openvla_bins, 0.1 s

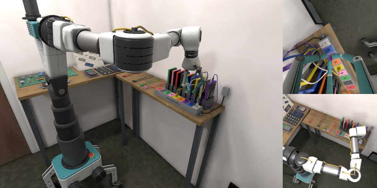R 259 -14 846, 16 79 59, -93 -9 37, 14, tips 0 -14 199, 11 7 199, -12 7 199. Base. Camera 1358, 0 -88 -47

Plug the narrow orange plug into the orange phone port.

117 123 127 126 146 145 29 128 128 128 128 128 128 128 128 128 128 128 128
